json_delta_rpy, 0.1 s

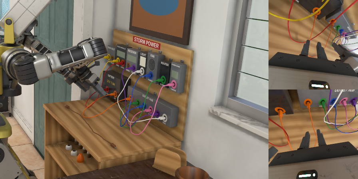R 493 12 137, 66 -20 -73, 0 -97 26, 25. L 463 149 125, 65 -38 -66, 1 -86 50, 25. Base. Camera -313 -1589 665, 51 82 -27, 86 -51 7

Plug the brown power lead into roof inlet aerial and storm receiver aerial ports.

{"right": {"position": {"x": -13.8, "y": -7.3, "z": -1.0}, "rotation": {"roll": 0.3, "pitch": -0.3, "yaw": -2.1}}, "left": {"position": {"x": -9.6, "y": 0.8, "z": -1.5}, "rotation": {"roll": 0.6, "pitch": 0.6, "yaw": 2.4}}}
